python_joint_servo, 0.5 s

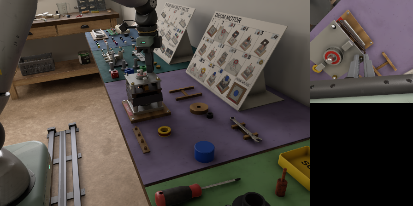R joints -25 27 6 86 -3 67 64, 524 270 135, 0 0 -100, 55 84 0, 9. Torso joints 457. Camera 300 -566 442, 24 86 -46, 95 -30 -7
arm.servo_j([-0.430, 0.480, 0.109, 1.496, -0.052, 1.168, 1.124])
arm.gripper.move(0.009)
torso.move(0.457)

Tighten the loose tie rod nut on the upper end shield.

arm.servo_j([-0.471, 0.477, 0.052, 1.497, -0.023, 1.166, 1.391])
arm.gripper.move(0.000)
